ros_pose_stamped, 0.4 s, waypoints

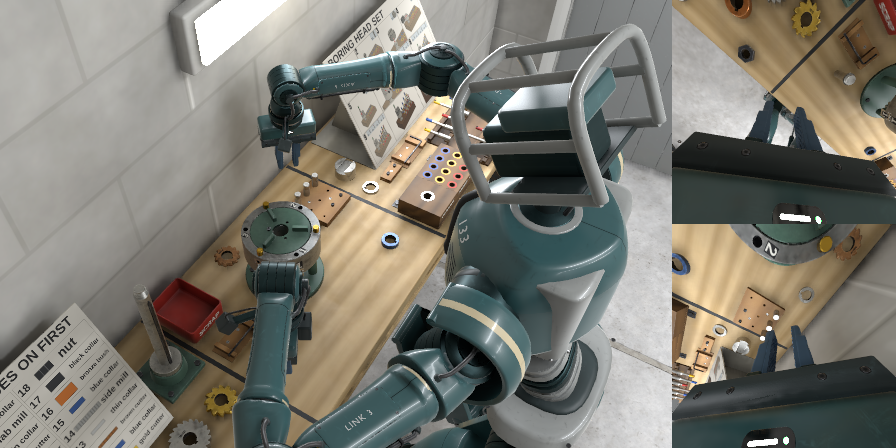R 582 -129 185, 6 -3 -100, 70 71 2, 21. L 313 270 199, 0 0 -100, 52 -85 0, 30. Base. Camera -70 725 1219, 35 -55 -76, -85 -53 0
right_pose: {position: {x: 0.5823, y: -0.1285, z: 0.1850}, orientation: {x: 0.378, y: 0.925, z: -0.002, w: 0.034}}
right_gripper: {position: 0.0213}
left_pose: {position: {x: 0.3132, y: 0.2696, z: 0.1989}, orientation: {x: 0.962, y: 0.272, z: 0.001, w: 0.001}}
left_gripper: {position: 0.0297}
base: {forward: 0.0000, left: 0.0000, turn_left: 0.000}

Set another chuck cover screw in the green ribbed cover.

right_pose: {position: {x: 0.5531, y: -0.1732, z: 0.1351}, orientation: {x: -0.053, y: 0.998, z: -0.010, w: 0.022}}
base: {forward: -0.0002, left: 0.0000, turn_left: 0.000}
